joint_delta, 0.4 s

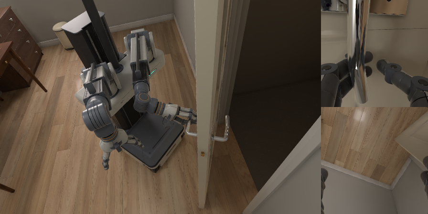R joints 30 116 158 0 -115 -102, 504 -429 1065, 1 0 -100, 31 95 0, 126, tips 0 -75 146, 12 74 147, -12 74 147. L joints -46 94 114 -63 -75 77, 621 -120 996, 82 39 -41, -38 -16 -91, 4, tips 0 11 145, 12 -10 146, -12 -10 146. Torso joints 548. Camera 894 -534 1730, -48 42 -77, 78 60 -15

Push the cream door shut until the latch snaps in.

L458503472499482498501t500500500i500499500m500500500
